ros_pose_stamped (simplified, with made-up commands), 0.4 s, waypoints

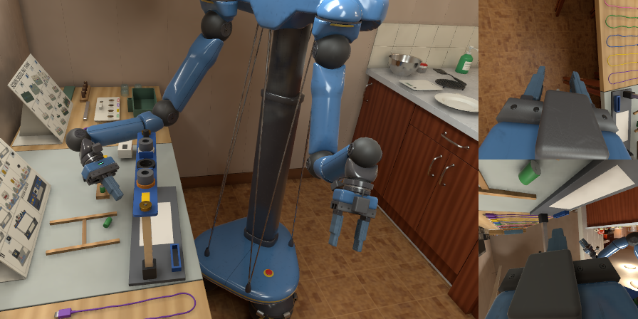R 623 -201 111, 15 85 -51, -99 13 -8, 0. L 541 466 213, 56 14 -81, 47 -87 18, 51. Base. Camera 1248 516 813, -76 -38 -52, -49 87 8
right_pose: {position: {x: 0.6234, y: -0.2012, z: 0.1108}, orientation: {x: -0.587, y: 0.640, z: 0.301, w: 0.393}}
right_gripper: {position: 0.0000}
left_pose: {position: {x: 0.5410, y: 0.4656, z: 0.2132}, orientation: {x: 0.917, y: 0.258, z: 0.304, w: 0.011}}
left_gripper: {position: 0.0514}
base: {forward: 0.0000, left: 0.0000, turn_left: 0.000}

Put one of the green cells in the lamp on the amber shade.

right_pose: {position: {x: 0.6282, y: -0.2132, z: 0.0938}, orientation: {x: -0.478, y: 0.717, z: 0.251, w: 0.441}}
right_gripper: {position: 0.0360}
left_pose: {position: {x: 0.5409, y: 0.4657, z: 0.2135}, orientation: {x: 0.917, y: 0.258, z: 0.304, w: 0.011}}
base: {forward: 0.0001, left: -0.0001, turn_left: 0.000}
